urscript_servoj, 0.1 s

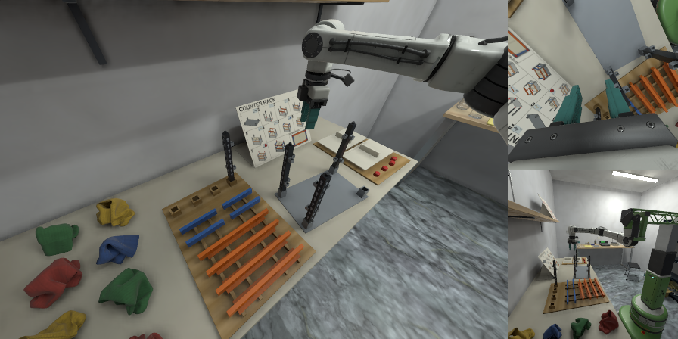R joints 71 97 -88 90 97 -92 -40, 830 -325 312, 0 -1 -100, -86 51 -1, 42. Torso joints 488. Base. Head -37 43. Camera 508 145 595, 58 -44 -68, -60 -80 0
servoj([1.2402, 1.6975, -1.5286, 1.5755, 1.6858, -1.6119, -0.6958])
rq_move(142)
set_torso([0.488])
set_base([0.000, 0.000, 0.0000])
set_head([-0.6495, 0.7499])

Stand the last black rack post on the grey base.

servoj([1.1781, 1.6999, -1.5366, 1.6387, 1.6964, -1.5961, -0.4229])
set_base([0.000, 0.000, -0.0002])
set_head([-0.6502, 0.7472])
